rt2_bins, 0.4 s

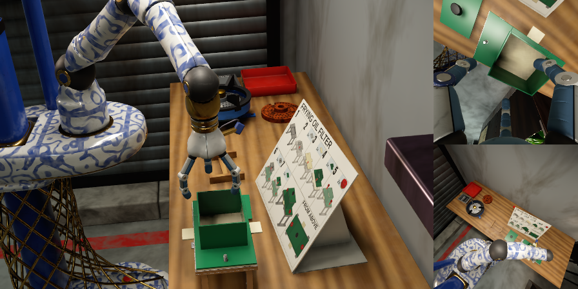R 405 -400 242, 1 3 -100, -1 -100 -3, 108, tips 0 -64 147, 53 31 147, -52 30 147. Base. Camera 391 -1473 939, 3 87 -49, 100 -7 -6

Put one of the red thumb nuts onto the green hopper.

0 124 133 130 128 128 128 114 128 135 128 119 122 128 137 122 128 128 128 128
